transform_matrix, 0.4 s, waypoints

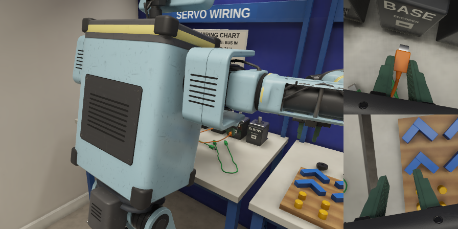R 394 -405 222, 30 5 -95, 14 -99 -1, 36. L 582 -35 61, 50 1 -87, 2 -100 0, 20. Base. Camera -494 -508 566, 73 60 -34, 64 -77 2
right matrix: 0.943 0.137 0.303 0.394 0.128 -0.991 0.048 -0.405 0.307 -0.006 -0.952 0.222; gripper: 0.036
left matrix: 0.866 0.017 0.500 0.582 0.016 -1.000 0.008 -0.035 0.500 0.001 -0.866 0.061; gripper: 0.020
base: 0.000 0.000 0.000

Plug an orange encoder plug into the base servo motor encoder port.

right matrix: 0.943 0.137 0.304 0.394 0.128 -0.991 0.048 -0.405 0.307 -0.007 -0.952 0.222
left matrix: 0.864 0.018 0.503 0.587 0.017 -1.000 0.007 -0.033 0.503 0.003 -0.864 0.056; gripper: 0.000
